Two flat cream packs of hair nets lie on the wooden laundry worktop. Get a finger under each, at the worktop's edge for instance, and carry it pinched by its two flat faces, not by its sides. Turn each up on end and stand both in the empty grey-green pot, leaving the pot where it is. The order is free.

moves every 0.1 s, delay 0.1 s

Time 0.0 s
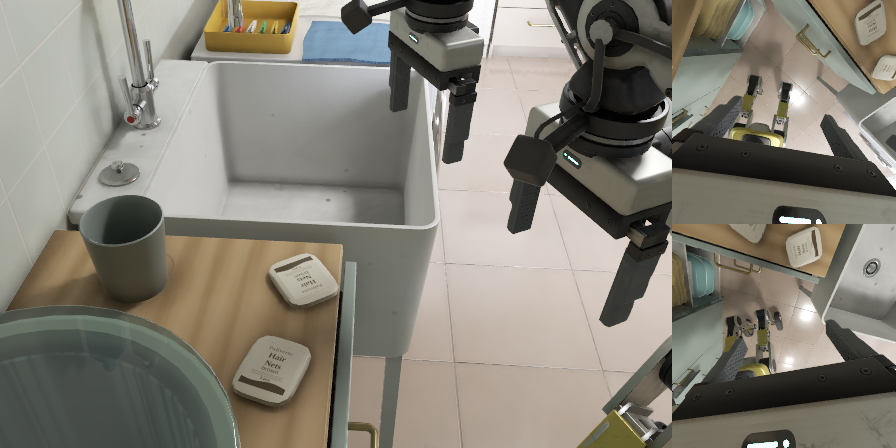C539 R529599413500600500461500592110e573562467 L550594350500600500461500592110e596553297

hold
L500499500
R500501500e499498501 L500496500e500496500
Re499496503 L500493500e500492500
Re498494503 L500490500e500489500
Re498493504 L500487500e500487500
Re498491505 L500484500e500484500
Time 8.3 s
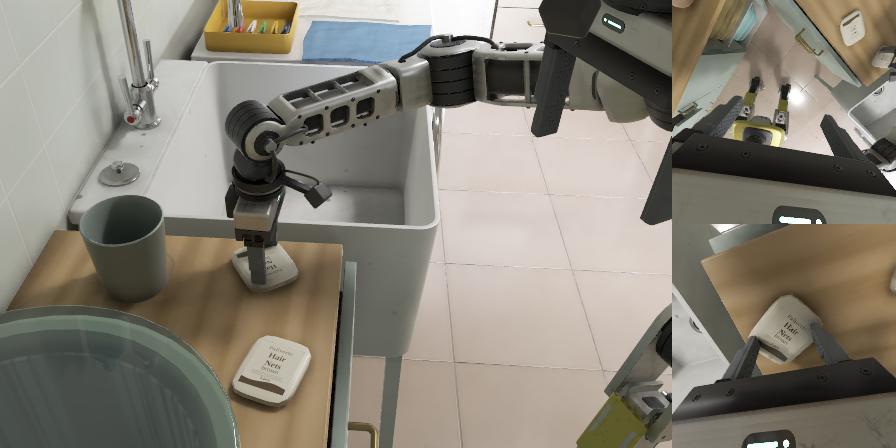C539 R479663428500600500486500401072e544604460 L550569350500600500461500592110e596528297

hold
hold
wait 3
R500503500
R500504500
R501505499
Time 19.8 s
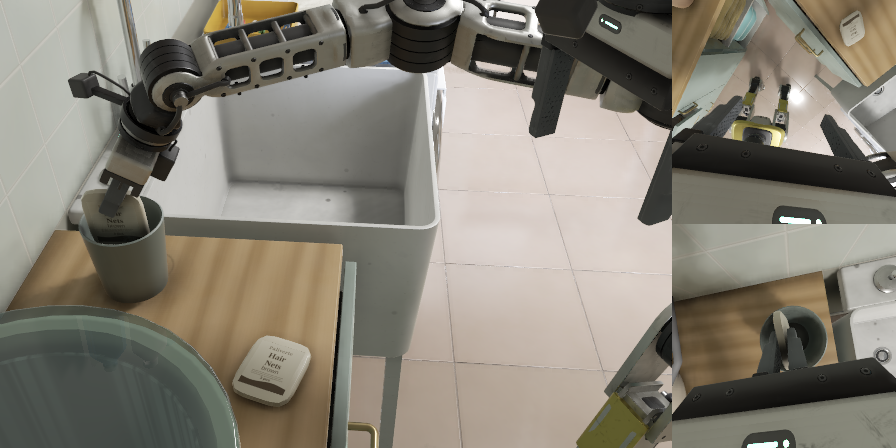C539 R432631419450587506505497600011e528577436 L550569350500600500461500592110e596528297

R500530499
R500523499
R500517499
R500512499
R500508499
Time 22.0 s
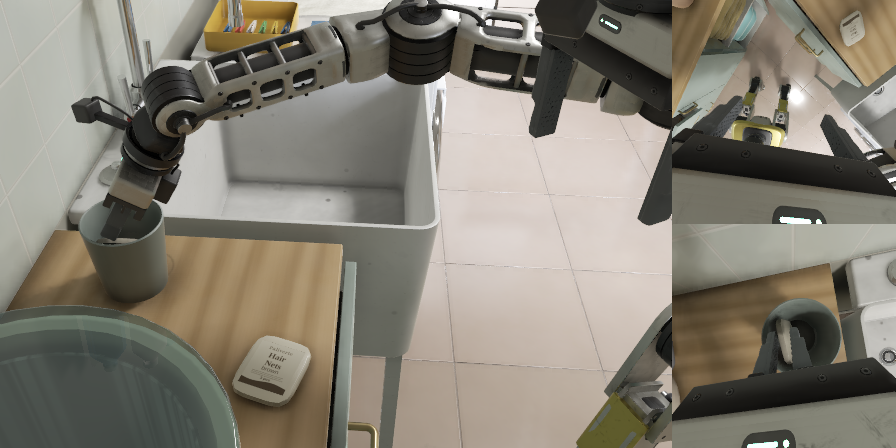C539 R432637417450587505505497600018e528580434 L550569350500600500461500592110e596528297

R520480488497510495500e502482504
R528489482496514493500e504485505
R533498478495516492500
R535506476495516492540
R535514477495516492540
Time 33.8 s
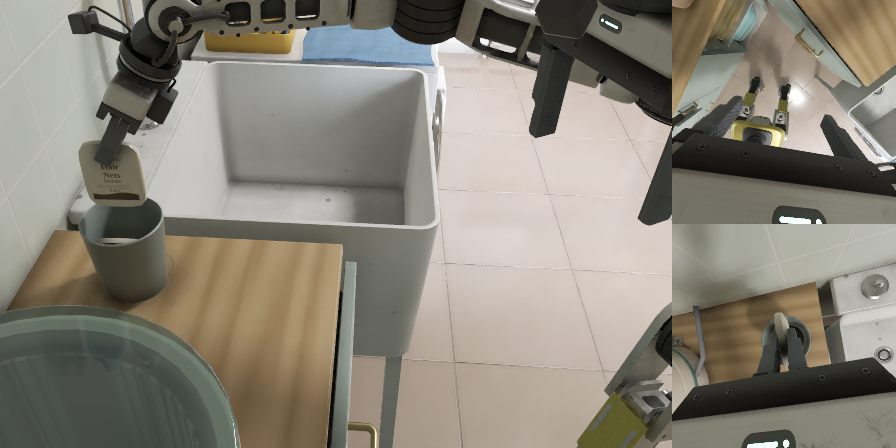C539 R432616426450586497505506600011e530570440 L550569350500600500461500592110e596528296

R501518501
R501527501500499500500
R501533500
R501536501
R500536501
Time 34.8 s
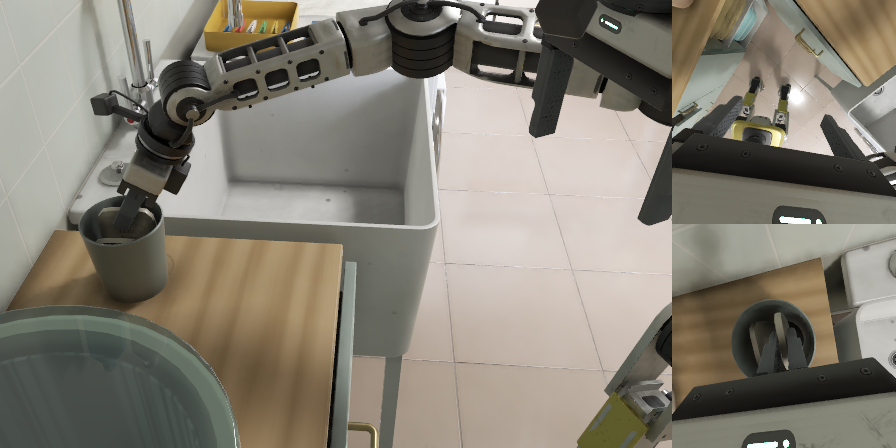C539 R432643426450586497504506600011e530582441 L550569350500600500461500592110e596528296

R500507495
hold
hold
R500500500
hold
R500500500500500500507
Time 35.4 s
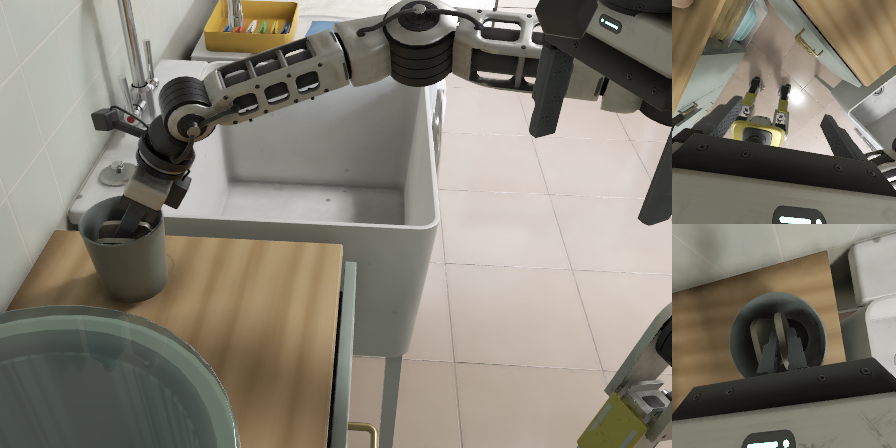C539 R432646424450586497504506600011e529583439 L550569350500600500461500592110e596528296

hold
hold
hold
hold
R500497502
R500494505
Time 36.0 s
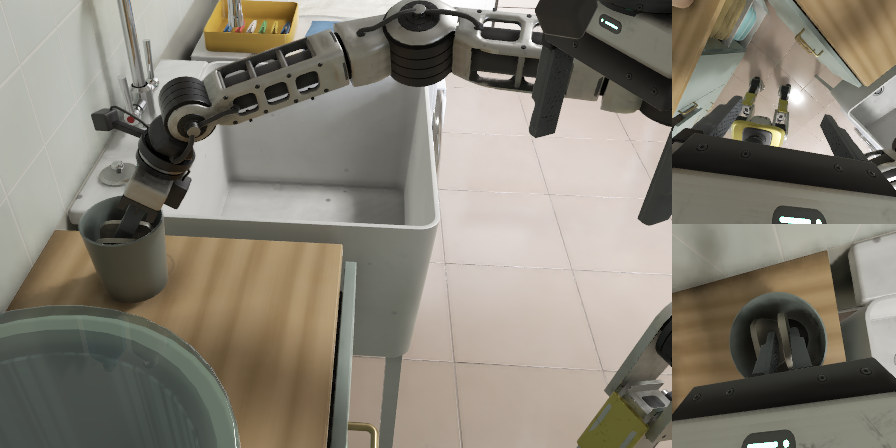C539 R432646424450586497504506600018e529583439 L550569350500600500461500592110e596528296

R500492507
R500489507
R500484505e503489504
R500480503500501501500
R502477501
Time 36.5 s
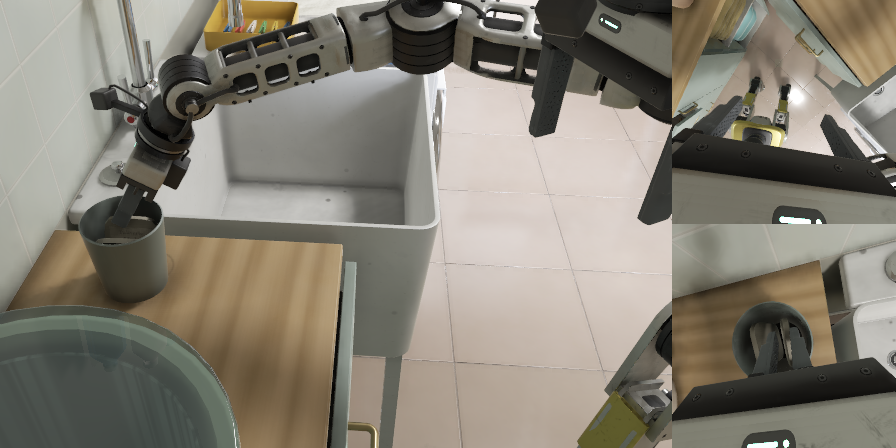C539 R432639427449586497504506600018e530580441 L550569350500600500461500592110e596527296

R504474500500500500500
R509470499
R516468499500500500540
R526469499500500500540
R532473498500500500540
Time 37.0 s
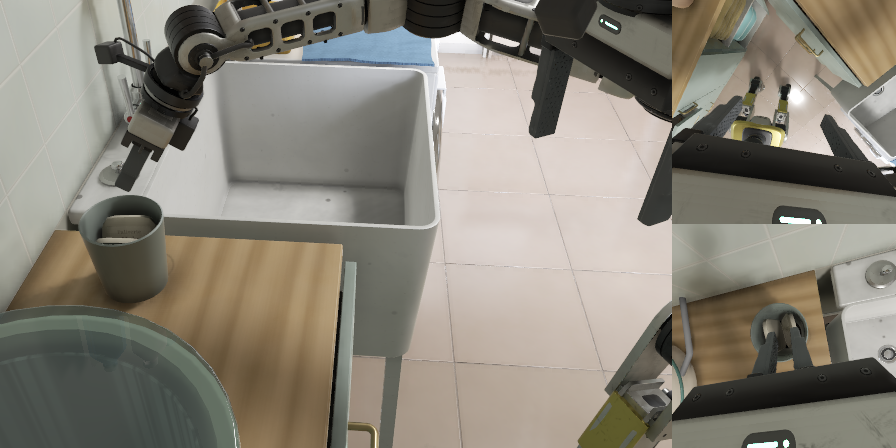C539 R438623426449586497505506600035e534572448 L550569350500600500461500592110e596527296

R530478498500500499540
R524484498500500499540
R513492499500500500521
hold
hold
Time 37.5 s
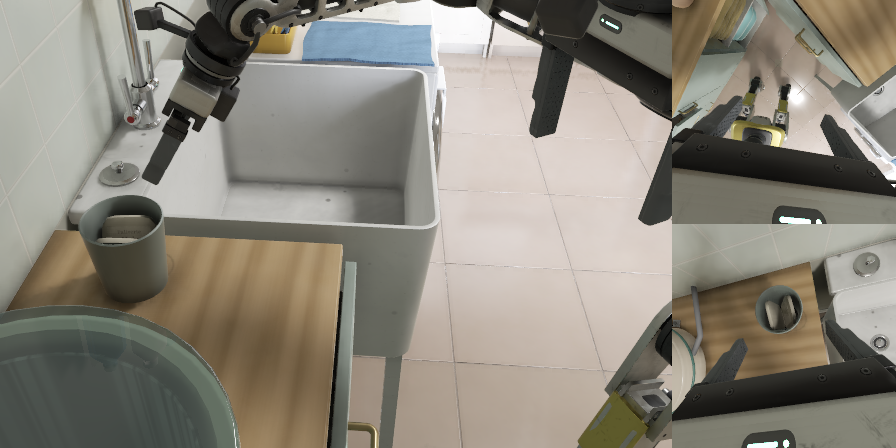C539 R450614426448586497505506600110e542567460 L550569350500600500461500592110e596527296

hold
hold
hold
hold
hold
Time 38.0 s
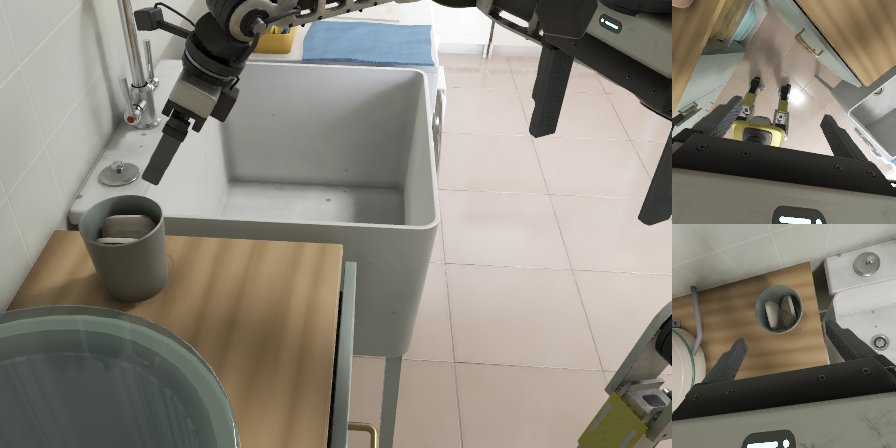C539 R450615426449586497505506600110e542567460 L550569350500600500461500592110e596527296

hold
hold
hold
hold
hold
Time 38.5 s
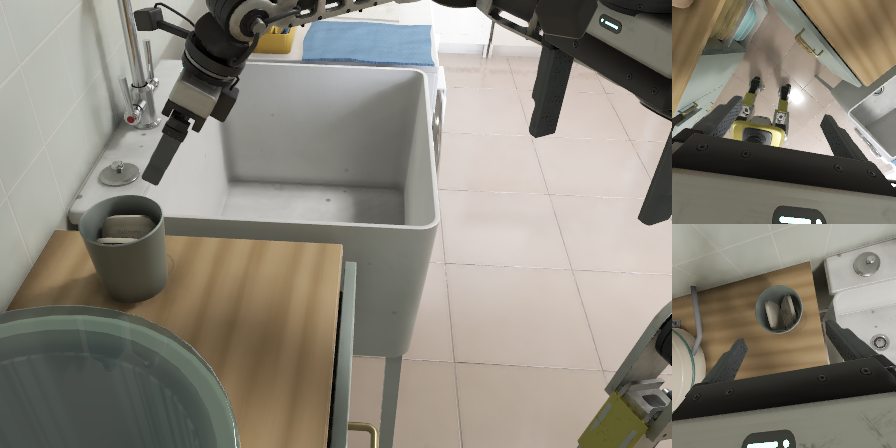C539 R450615426449586497505506600110e542567460 L550569350500600500461500592110e596527296

done
